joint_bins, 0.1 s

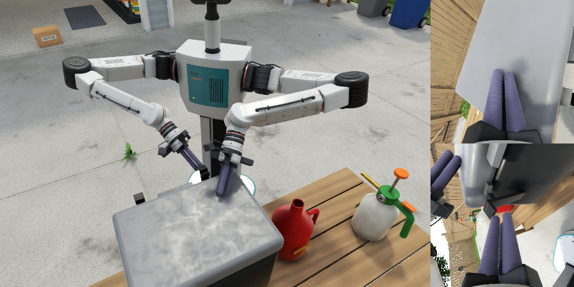R joints 105 44 72 129 53 28 63, 507 91 318, 33 78 -53, 70 -58 -42, 8. L joints 126 62 60 131 27 74 31, 642 218 375, 83 -1 -56, -29 -86 -42, 8. Torso joints 763. Camera 1172 374 1056, -71 -23 -66, -30 95 -1

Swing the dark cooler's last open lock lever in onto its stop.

130 124 128 123 134 127 125 0 128 128 128 128 128 128 128 0 128
